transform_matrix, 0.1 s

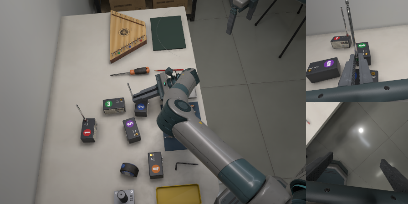R 721 -335 212, 0 0 -100, 0 -100 0, 128. L 788 240 91, 46 82 -33, 87 -49 0, 10. Camera 228 550 1126, 41 -30 -86, -64 -77 -4
right matrix: 1.000 -0.001 -0.002 0.721 -0.001 -1.000 0.000 -0.335 -0.002 0.000 -1.000 0.212; gripper: 0.128
left matrix: 0.164 0.870 0.464 0.788 0.289 -0.492 0.821 0.240 0.943 -0.001 -0.332 0.091; gripper: 0.010

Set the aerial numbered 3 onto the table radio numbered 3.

right matrix: 1.000 -0.001 -0.001 0.721 -0.001 -1.000 -0.001 -0.335 -0.001 0.001 -1.000 0.212
left matrix: 0.130 0.867 0.481 0.796 0.224 -0.498 0.837 0.252 0.966 -0.001 -0.259 0.081; gripper: 0.000
